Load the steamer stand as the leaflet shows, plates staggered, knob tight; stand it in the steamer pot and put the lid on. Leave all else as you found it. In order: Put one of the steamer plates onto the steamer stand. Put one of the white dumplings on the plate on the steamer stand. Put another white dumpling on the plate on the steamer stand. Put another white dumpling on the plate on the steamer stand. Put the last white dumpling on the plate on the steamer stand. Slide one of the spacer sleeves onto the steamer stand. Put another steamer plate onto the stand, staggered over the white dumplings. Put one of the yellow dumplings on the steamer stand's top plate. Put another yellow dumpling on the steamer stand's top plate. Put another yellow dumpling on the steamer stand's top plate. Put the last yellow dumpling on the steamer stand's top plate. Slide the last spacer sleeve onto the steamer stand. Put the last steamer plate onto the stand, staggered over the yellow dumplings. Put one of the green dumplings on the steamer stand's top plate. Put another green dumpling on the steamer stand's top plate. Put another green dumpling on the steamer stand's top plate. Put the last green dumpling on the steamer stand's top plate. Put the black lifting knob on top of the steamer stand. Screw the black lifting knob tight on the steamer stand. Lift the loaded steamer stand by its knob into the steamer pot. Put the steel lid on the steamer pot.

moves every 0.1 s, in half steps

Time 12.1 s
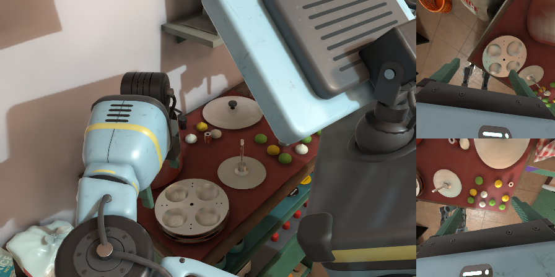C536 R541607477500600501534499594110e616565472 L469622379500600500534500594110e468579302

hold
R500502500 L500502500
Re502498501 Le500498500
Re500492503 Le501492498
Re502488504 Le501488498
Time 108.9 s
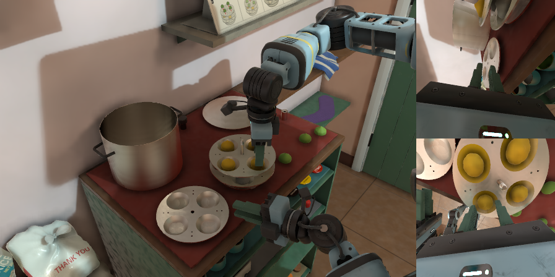C536 R525645427500600500507500600042e579580480 L507655391416518551516598491016e580652290

R521472550500510503500
R531484573500510503500
R537496586500510503500
R539504590502508501500e583486528
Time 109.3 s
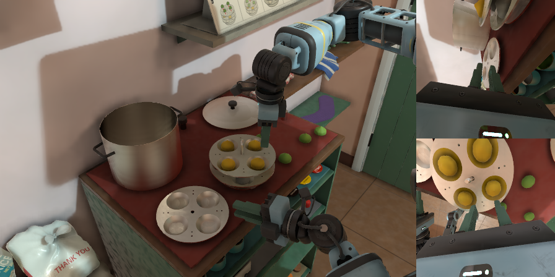C536 R531641442497600500515500599039e593577487 L507655391416518552516598491016e580652290

R539510592502508501500e581486521
R537510591500508503500
R540514591500508500500
R537512591502508501500
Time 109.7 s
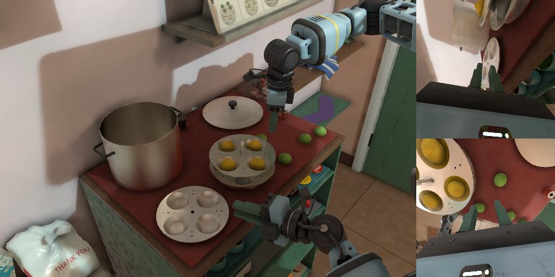C536 R539644462497600501520500598039e611575491 L507655391416518551516598491016e580652290

R537514591502506501500
R537516591500506503500
R537518591500508503500
R537520591502508501500
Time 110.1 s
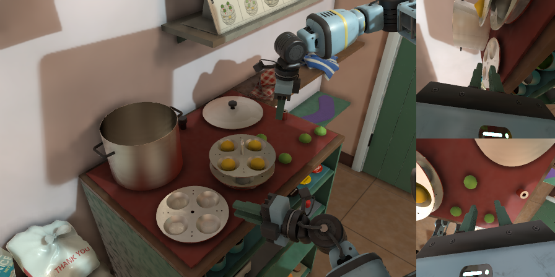C536 R548647482495600501526500597039e624574491 L507655391416518551516598491016e580652290

R537522591502508501500
R535524587500510503500
R530528572502510504500
R522532553503510502500
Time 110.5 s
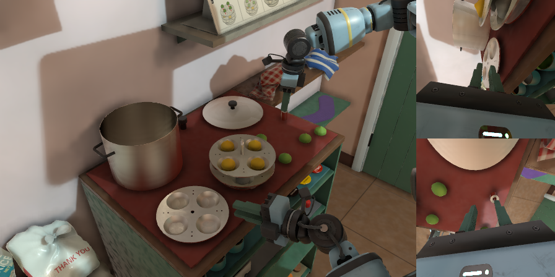C536 R556653500493600502532500595039e631573490 L507655391416518551516598491016e580652290

R509530530502506501500
R501524511500504500500
R499512502
R500504500
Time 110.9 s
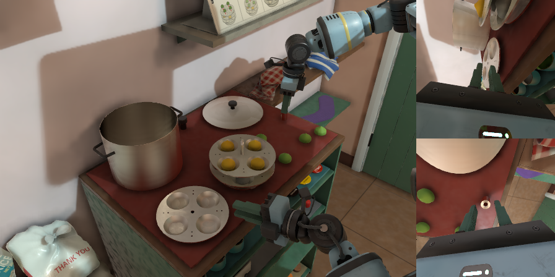C536 R557658504493600503535500594039e631574490 L507655391416518551516598491016e580652290

hold
hold
R500508500
R500516500
R497526500
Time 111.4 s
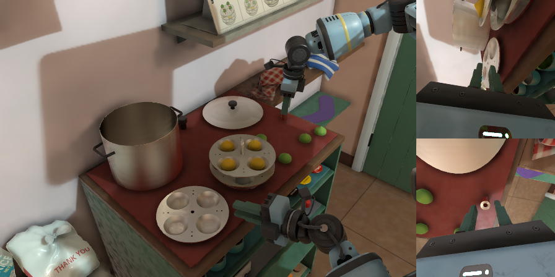C536 R557659504493600503535500594039e630574490 L507655391416518551516598491016e580652290

R497532500
R499530502
R499520502
R498510499
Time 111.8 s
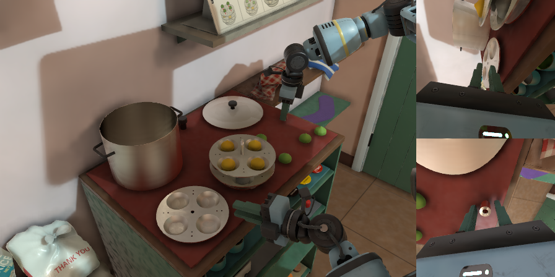C536 R556665504493600503535500594039e628576491 L507655391416518551516598491016e580652290

hold
hold
R502498501500500500461
hold
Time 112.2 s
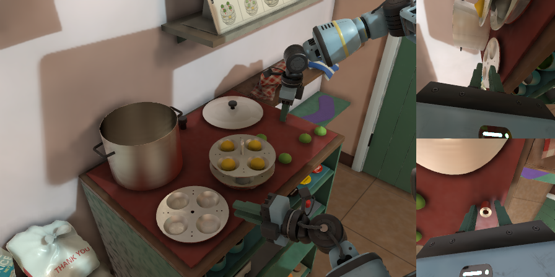C536 R556666504493600503535500594039e628576490 L507655391416518551516598491016e580652290

R500500500
hold
R500498500
R500488500
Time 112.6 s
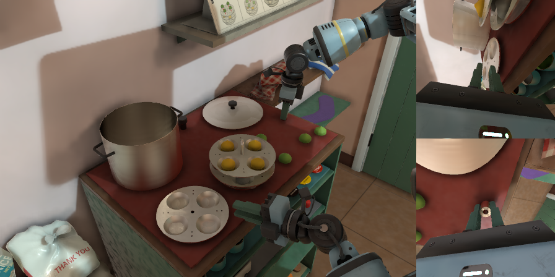C536 R556665504493600503535500594020e628576490 L507655391416518551516598491016e580652290

R497474498
R487458482
R476446460
R463444440e485488503
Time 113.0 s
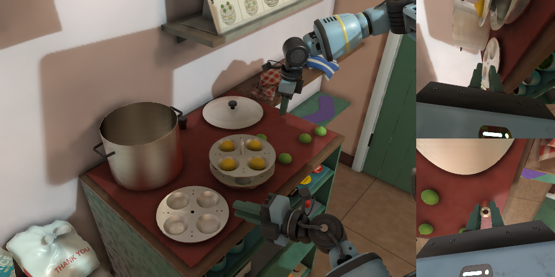C536 R554657500493600503535500593020e629575491 L507655391416518551516598491016e580652290

R453448424
R448452418
R448456415
R446458414
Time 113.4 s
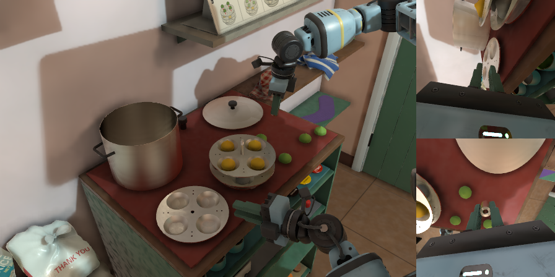C536 R543646483493600503536500593020e621574491 L507655391416518551516598491016e580652291

R446460414
R446462414
R446464414e425494491
R446464414e419488486
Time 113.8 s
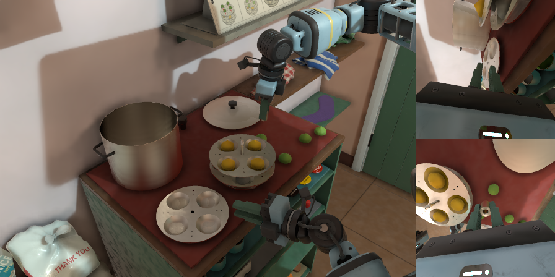C536 R531638464493600503535500593020e606574490 L507655391416518551516598491016e580652291

R445464412
R446470411
R448474415
R456484430
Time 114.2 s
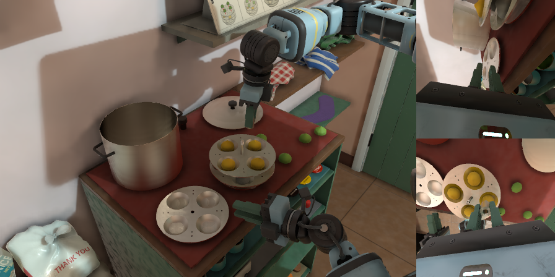C536 R519631445493600503536499593020e587573485 L507655391416518551516598491016e580652291

R467498445
R482512471
R493520489
R498514499
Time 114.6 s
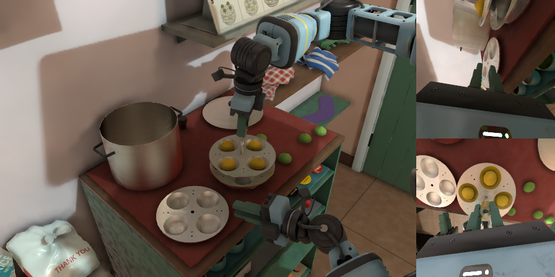C536 R514633437493600503536500593020e580574481 L507655391416518551516598491016e580652291

hold
hold
hold
R502504501
R503506500
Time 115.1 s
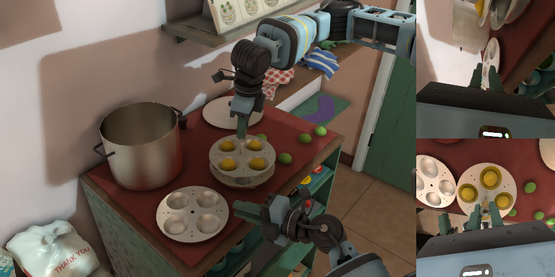C536 R514633437493600503535500593020e580575481 L507655391416518551516598491016e580652290

R503506500
R500506500
R500508500
R500508500
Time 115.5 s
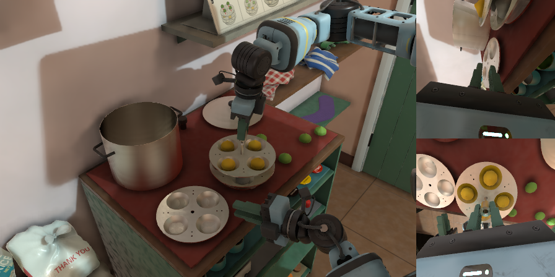C536 R514635437493600503535500594020e580575481 L507655391416518551516598491016e580652290

R500508500e500496500
R500508500
R500508500
R500508500
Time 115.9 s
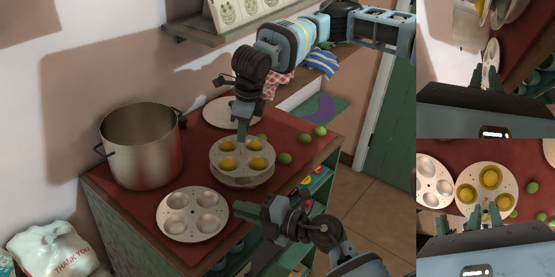C536 R514637437493600503535500594020e580575481 L507655391416518551516598491016e580652290

R500504500
R500502500
hold
hold
R500508500
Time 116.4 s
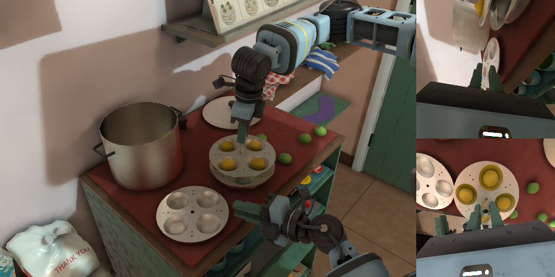C536 R514637437493600503535500594020e580576481 L507655391416518551516598491016e580652290

R500518500
R500534500
R502544501
R502538501
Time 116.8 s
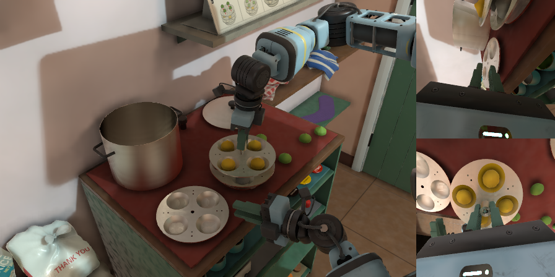C536 R514644437493600503535500594020e580579480 L507655391416518551516598491016e580652290

R502524501
R502512501
R502504501500500500517
hold
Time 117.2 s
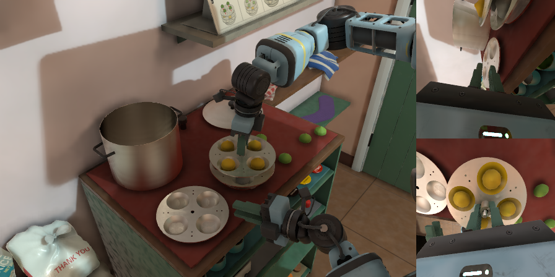C536 R514647437492600503535500594023e579580480 L507655391416518551516598491016e580652290

hold
hold
R498498499
R500488500
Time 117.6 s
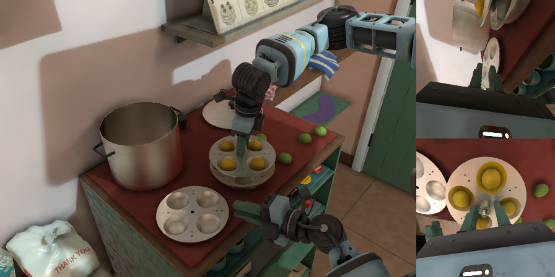C536 R515647437493600503535500594037e580580480 L507655391416518551516598491016e580652291

R501476498
R504458501
R508446506500502497500
R519446521498506496500e522468515
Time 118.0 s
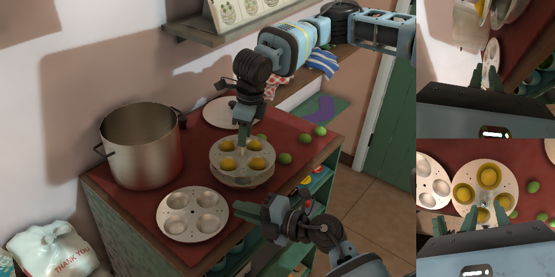C536 R516638438494600503536500593037e581577481 L507655391416518551516598491016e580652290

R532452541497506495500
R543464562497506495500
R550476575499508494500
R552484582499506494500
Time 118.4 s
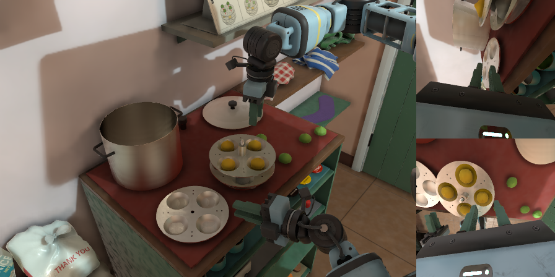C536 R526630452497600501541500591037e593572487 L507655391416518551516598491016e580652290

R552486582498504496500
R546490577498504496500
R542492566500504497500
R529494546
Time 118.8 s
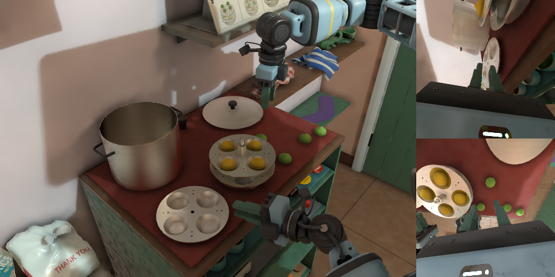C536 R536628468499600500544500590037e608571491 L507655391416518552516598491016e580652290

R518496529501502498500
R507498513
R502500504
hold
hold
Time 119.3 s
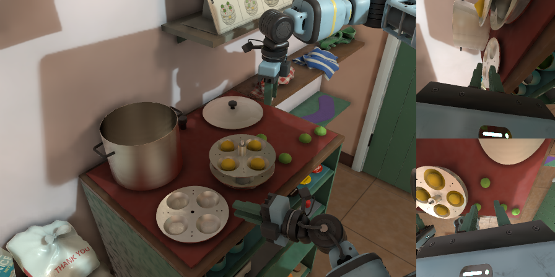C536 R537628470500600500544500590037e611571491 L507655391416518551516598491016e580652290

L496518502
L492534501500498500500
L492536501
L493532502500498500500
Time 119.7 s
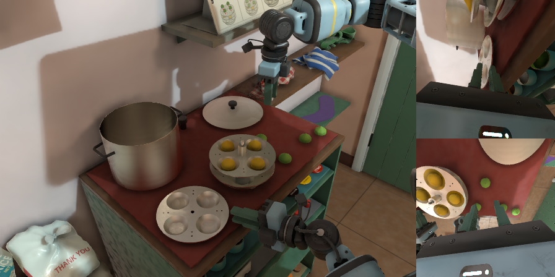C536 R537628470500600500544500590037e611571491 L505661391416518551516598491016e580652291

L495522503
L495510503
L491504505
L484502510
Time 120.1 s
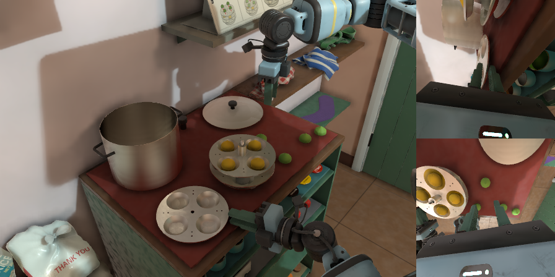C536 R537628470500600501544500590037e611571491 L504663392415518550516598491015e579652293

L480502512
L478502511
L478502511
L480502512
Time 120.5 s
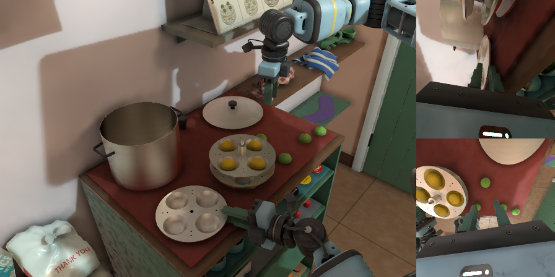C536 R537628470500600501544500590037e611571491 L499663395415518550516598491015e576652295

L479502514
L480502512
L485496506503500505500
L494490501505500509500
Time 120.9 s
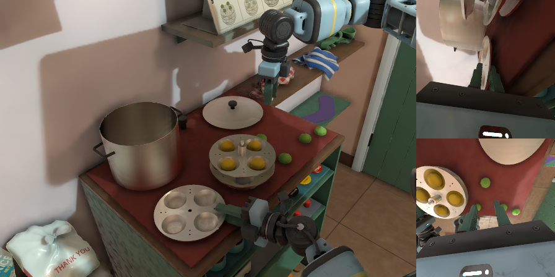C536 R537628470500600500544500590037e611571491 L496663397415515550513599492016e574651298

L500490500504500508500
hold
hold
L502500501500500500484
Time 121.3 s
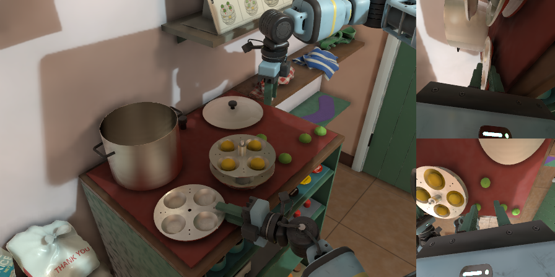C536 R537628470500600500544500590037e611571491 L496662397415513551511599494016e574651298

hold
hold
hold
L501504498
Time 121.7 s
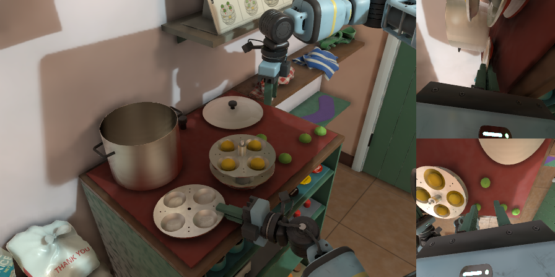C536 R537628470500600500544500590037e611571491 L496661397415511551510599494003e574651298

L501492498
L502474501500504497500
L503444505501514498500
L510418510503524502500e461498469
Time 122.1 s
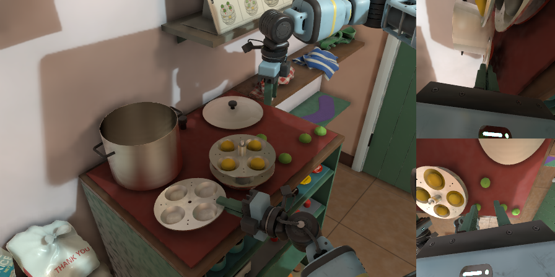C536 R537628470500600500544500590037e611571491 L497653398419513557511599494003e572651296

L524410521503530505500e443494465
L537416534506534505500e436490472
L548430543506538505500
L555442549506538505500
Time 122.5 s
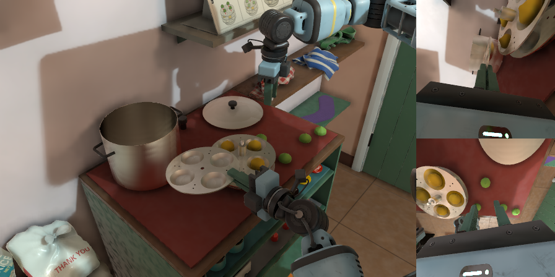C536 R537628470500600500544500590037e611571491 L506637405436508576506600495003e559649290

L559454552506536505500
L561466551506538505500
L561478549505538504500
L556488545505536504500
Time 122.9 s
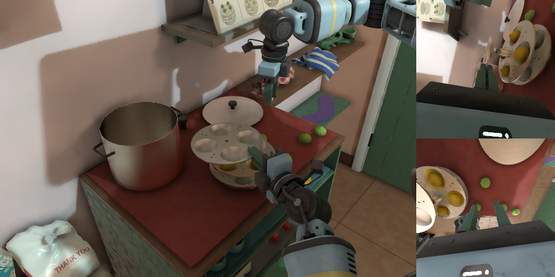C536 R537628470500600501544500590037e611571491 L519630416460504591502600497003e548645290

L547502537508536503500
L534514527506534502500
L520524513503524502500
L508524503
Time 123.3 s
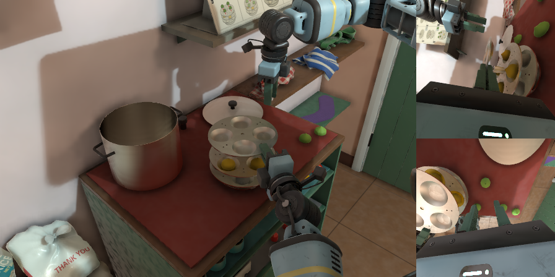C536 R537628470500600501544500590037e611571491 L526633421480500598500600500003e540641291

L501516498
L500504500500502500500
hold
L497500500502500501500
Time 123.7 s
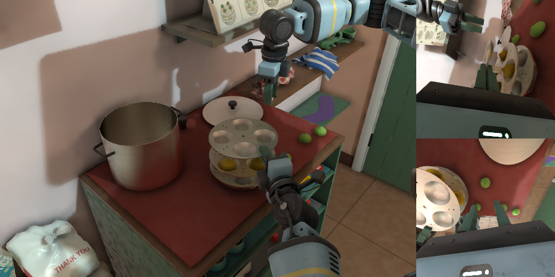C536 R537628470500600500544500590037e611571491 L526635421481500598500600500003e539641290

L500500500
hold
hold
hold
L499506502
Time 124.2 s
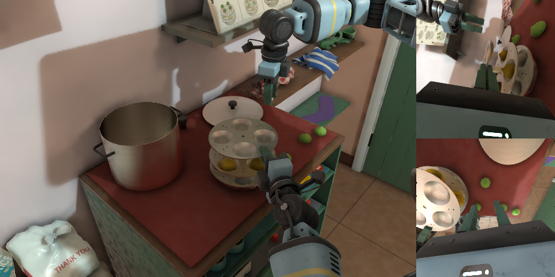C536 R537628470500600500544500590037e611571491 L526635421480500598500600500003e540642290

L498514503
L499516502
L500514500
L500516500
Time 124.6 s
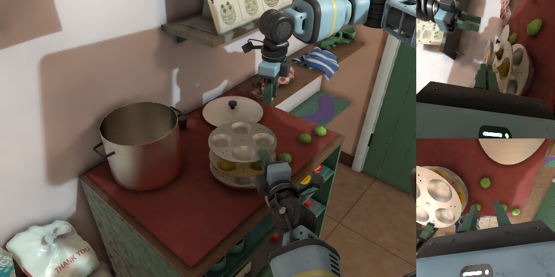C536 R537628470500600500544500590037e611571491 L525638422480500598500600500003e542643291

L502514501
L500508500
hold
L500500500
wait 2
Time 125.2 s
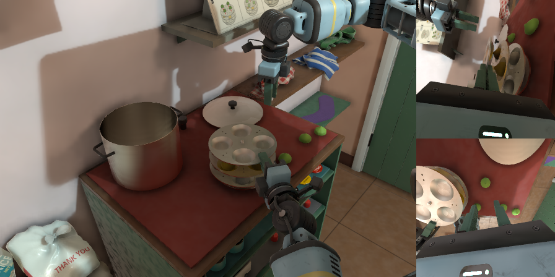C536 R537628470500600500544500590037e611571491 L525640422480500598500600500003e544643291

L500502500
L500504500
L500504500
L500504500
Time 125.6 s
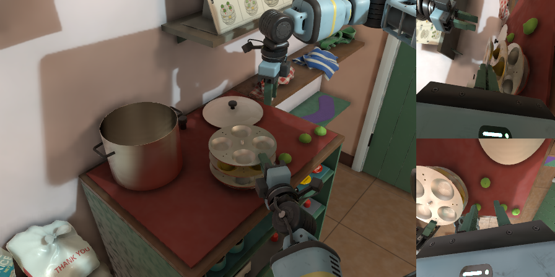C536 R537628470500600500544500590037e611571491 L525641422480500598500600500003e544644291

hold
L500500500500500500513
hold
hold
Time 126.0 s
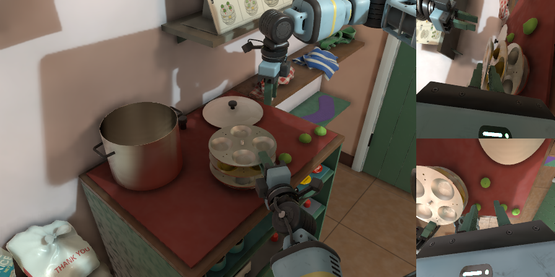C536 R537628470500600500544500590037e611571491 L525641422480500598500600500016e544644291

hold
L500502497
L502500488
L506500477
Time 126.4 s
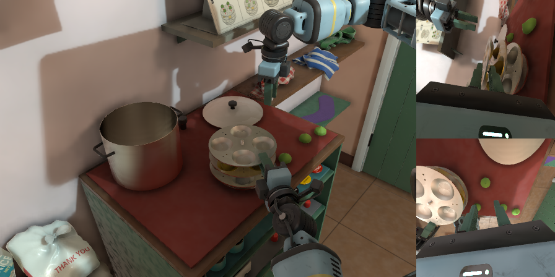C536 R537628470500600500544500590037e611571491 L526641420480500598500600500016e545644290

L506500464500496500500
L505498455500490500500
L501494454500480500500
R500502500 L494488457500472500500
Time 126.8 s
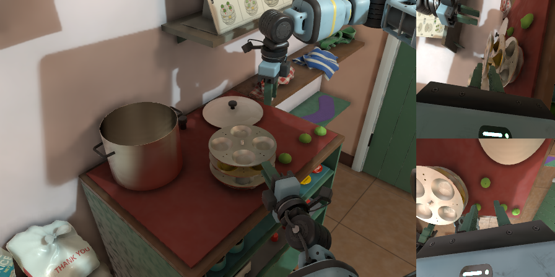C536 R537628470500600500544500590037e611571491 L526641412472500596500600500016e551647282

R499510502 L487482462500466500500
R496518505 L483480466500466500500
R498514503 L488488480500478500500e542508502
L495496493e498498499
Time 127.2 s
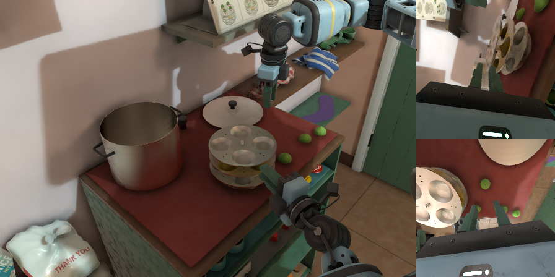C536 R537630471500600500544500590037e610572491 L524637405452500588500600500016e565650282

R497502500500500500511 L497498498e481496495
R495526503e494500501 L490492490500488500500e504502501
R491554508 L483478479500474500500
R487576513 L478470473500468500500
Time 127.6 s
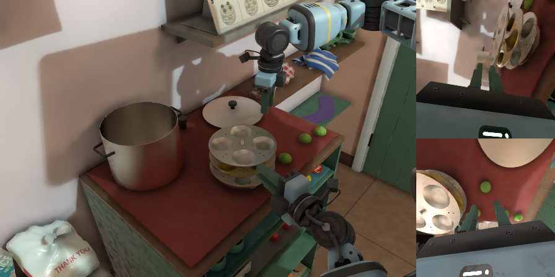C536 R535638472500600500544500590037e609573491 L521634401442500581500600500016e567651282

R484590513 L474470469500466500500
R487586510 L471468466500464500500
R491576505 L472464468500464500500
R496556505 L476468473500472500500
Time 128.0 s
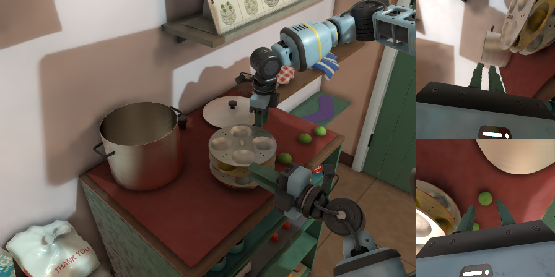C536 R533656474501600500544499590048e605579489 L515627394423500564500600500016e578652288

R499536502 L482476481500480500500
R500518500 L489486488500488500500
R500506500 L497496495
hold
hold
